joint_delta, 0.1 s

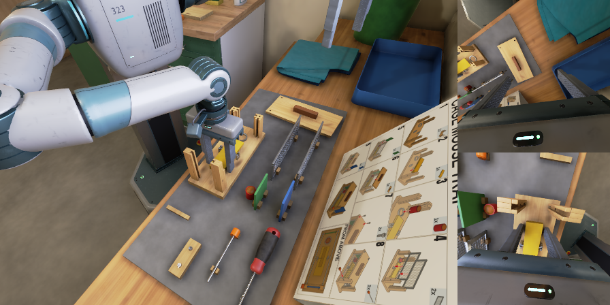R joints 92 23 -98 109 -91 83 -25, 538 -49 842, 1 -1 -100, -93 -36 0, 56. L joints 123 58 -107 102 -71 98 -137, 557 385 1057, 0 0 -100, 0 100 0, 128. Torso joints 618. Base. Camera 904 -269 1362, -55 38 -75, 63 78 -7

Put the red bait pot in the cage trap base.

R521501515499526516490500 B500500500
